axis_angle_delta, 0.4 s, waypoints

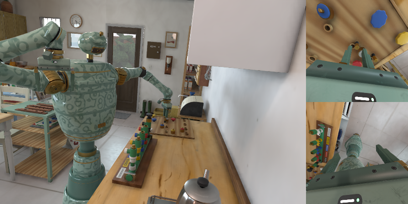R 251 -331 442, 0 0 -100, -50 -87 0, 110. L 215 664 76, 0 0 -100, -82 57 0, 30. Base. Camera 999 -735 619, -53 80 -26, 82 57 8

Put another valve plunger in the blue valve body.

right position: 0.0 0.0 0.0
left position: 0.0 0.0 -2.2
base: 0.0 0.0 0.0
